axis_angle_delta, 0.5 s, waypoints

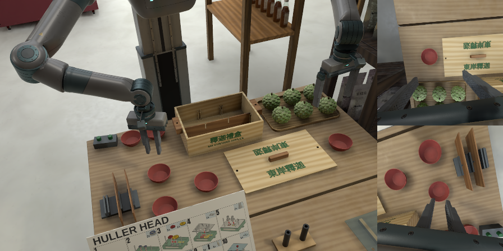R 511 -230 863, 0 0 -100, -50 -87 0, 30. L 624 440 948, 0 0 -100, 0 -100 0, 128. Base. Camera 1349 -341 1692, -72 22 -66, 35 93 -8

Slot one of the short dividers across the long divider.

right position: 5.3 -12.5 -0.7; rotation: -0.01 0.01 1.00 25.9
left position: 0.0 0.0 0.0
base: 0.0 0.0 0.0
